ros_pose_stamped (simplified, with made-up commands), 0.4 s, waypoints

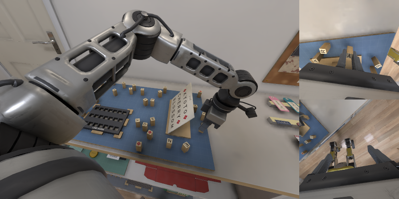R 290 -170 264, 0 0 -100, 0 -100 0, 110. L 461 54 56, -1 17 -99, -100 -8 0, 17. Base. Head 37 40. Camera 108 51 432, 61 46 -65, 60 -80 0
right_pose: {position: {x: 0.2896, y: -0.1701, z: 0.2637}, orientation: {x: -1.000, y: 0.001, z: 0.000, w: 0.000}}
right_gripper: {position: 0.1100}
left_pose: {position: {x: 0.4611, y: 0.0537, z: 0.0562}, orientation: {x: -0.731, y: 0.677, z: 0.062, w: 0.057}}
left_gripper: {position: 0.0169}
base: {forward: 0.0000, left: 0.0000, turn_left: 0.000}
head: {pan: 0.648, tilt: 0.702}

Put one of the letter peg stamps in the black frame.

right_pose: {position: {x: 0.2894, y: -0.1700, z: 0.2643}, orientation: {x: -1.000, y: 0.001, z: 0.000, w: 0.000}}
left_pose: {position: {x: 0.4569, y: 0.0625, z: 0.1756}, orientation: {x: -0.663, y: 0.744, z: 0.054, w: 0.062}}
left_gripper: {position: 0.0000}
